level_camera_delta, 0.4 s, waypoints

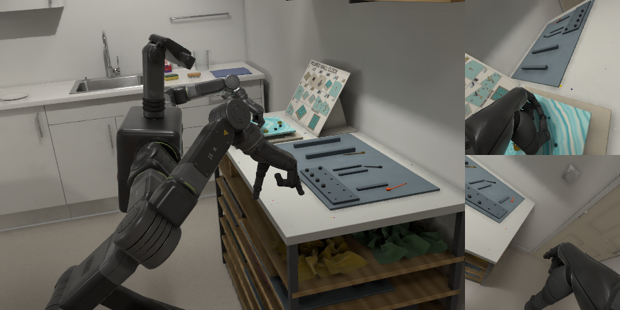R 77 459 940, 0 100 0, 100 0 9, 65, tips 15 -9 124, 15 99 126, 7 44 74, -10 40 66, -21 39 60. L 54 592 1847, 0 100 0, -91 0 41, 1, tips 17 -35 106, 19 -57 107, 6 -45 63, -10 -43 56, -22 -42 50. Base. Camera 645, -3 36 93, 100 7 0

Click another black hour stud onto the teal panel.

R500500500500500500499t500500500i500504499m500500499r500500499l500500500 L503504496500500500499t501494497i501507497m500501500r500500500l501500501 B500499500
